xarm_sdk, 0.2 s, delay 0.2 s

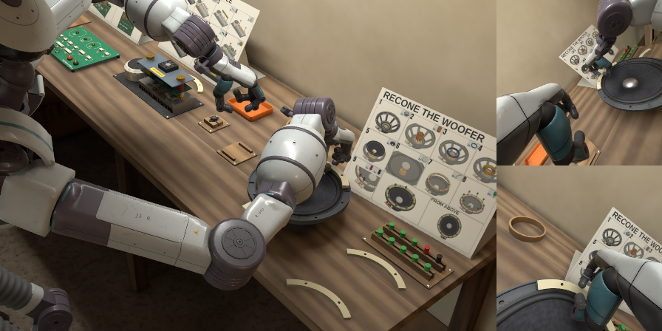R 890 -27 107, 0 -4 -100, 92 38 -2, 4, tips 24 40 134, 27 72 135, 9 56 78. L 679 161 208, 0 0 -100, -99 12 0, 15, tips 24 -33 133, 26 -84 135, 8 -54 93. Base. Camera 215 -1285 1172, 26 75 -60, 95 -30 3
right.set_servo_cartesian([889.7, -27.5, 107.2, -178.9, 2.0, 112.5])
right.set_gripper_position(29)
right.move_thumb(24.3, 39.7, 133.6)
right.move_index(26.9, 72.2, 135.4)
right.move_middle(8.7, 56.0, 78.4)
left.set_servo_cartesian([679.1, 161.5, 207.8, 180.0, 0.1, -97.1])
left.set_gripper_position(110)
left.move_thumb(24.1, -33.1, 133.1)
left.move_index(25.8, -83.6, 135.5)
left.move_middle(8.3, -54.4, 92.6)
base.move(0.0, 0.0, 0.0)

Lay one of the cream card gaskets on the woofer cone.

right.set_servo_cartesian([889.4, -26.9, 107.1, -178.9, 2.1, 112.9])
right.set_gripper_position(30)
right.move_thumb(24.3, 38.6, 133.7)
right.move_index(26.9, 73.2, 135.5)
right.move_middle(8.7, 56.0, 78.3)
left.set_servo_cartesian([679.1, 161.5, 207.7, 180.0, 0.1, -97.1])
left.set_gripper_position(112)
left.move_thumb(24.0, -33.1, 133.0)
left.move_index(25.8, -83.7, 135.5)
left.move_middle(8.3, -54.5, 92.9)
base.move(0.1, -0.1, 0.0)
